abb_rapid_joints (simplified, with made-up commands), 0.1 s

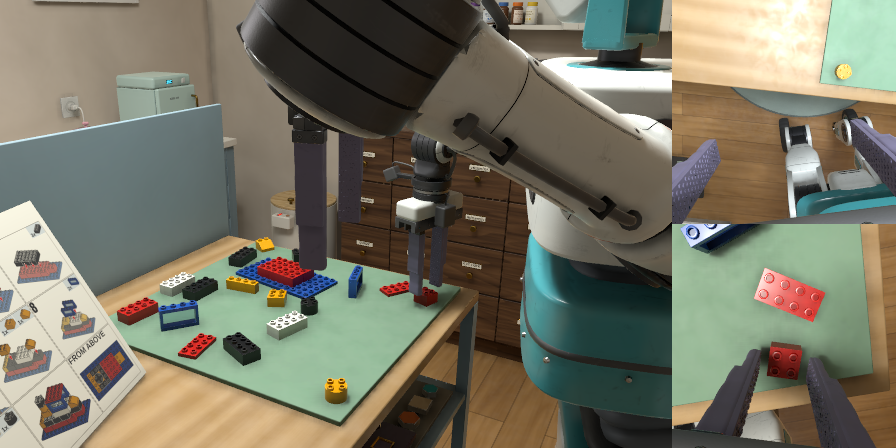R joints 106 80 -125 137 -102 75 91, 291 -310 886, 0 0 -100, -55 -84 0, 45. L joints 125 43 -92 117 123 -98 76, 339 155 1145, 0 0 -100, 0 -100 0, 128. Torso joints 391. Base. Camera 184 715 1354, 25 -91 -33, -96 -26 0
T_ROB_R: MoveAbsJ [106.3,80.3,-124.6,137.1,-102.0,75.4,90.8], v10, fine, tool0;
T_ROB_R: g_MoveTo 45.3;
T_ROB_L: MoveAbsJ [124.6,43.0,-91.8,116.5,122.5,-97.8,75.5], v10, fine, tool0;
T_ROB_L: g_MoveTo 128.0;
Set_torso [391.3];
Set_base [0.0,0.0,0.0];

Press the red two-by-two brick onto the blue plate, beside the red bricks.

T_ROB_R: MoveAbsJ [103.9,79.5,-125.6,136.2,-104.5,73.1,91.2], v100, fine, tool0;
Set_base [0.0,0.1,0.0];
